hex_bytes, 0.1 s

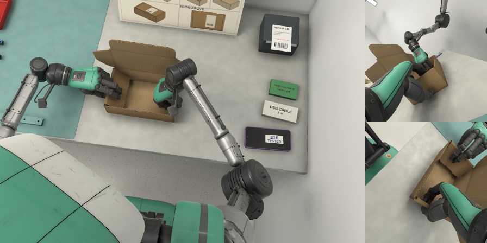R 2 1008 422, 41 91 -3, -90 41 15, 6, tips 15 37 122, 21 57 122, 5 59 121, -11 44 57, -22 42 51. L -201 993 450, 62 78 -7, -77 63 12, 37, tips 15 -22 125, 24 -74 126, 7 -74 126, -10 -41 66, -21 -39 60. Base. Camera 1829, 2 94 34, 100 -3 0

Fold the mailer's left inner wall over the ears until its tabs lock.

800800800800800800FFF8008008008008008008008008008008008008008008007F77EC7F578A7FC802A6F8008008008008008007FF80D803800800800800800800800800800
